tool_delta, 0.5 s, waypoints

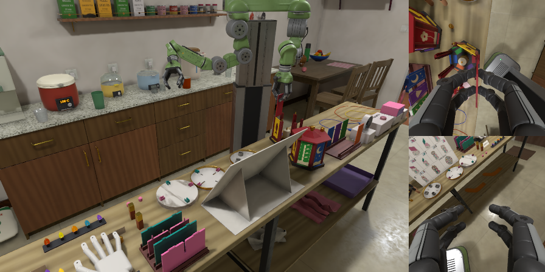R -177 425 1461, 5 71 -70, -98 15 9, 45, tips 18 -30 147, 18 30 147, -18 30 147, -18 -30 147. L 414 466 1346, 0 100 -1, -68 1 74, 0, tips 18 7 146, 18 -7 146, -18 -6 146, -18 7 145. Base. Camera 709, 0 46 89, 100 0 0

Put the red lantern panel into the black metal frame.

R500500500500500500501t500499500i500500500m500500500r500500500 L498501562t499487493i501519490m501517491r501483491 B500500500
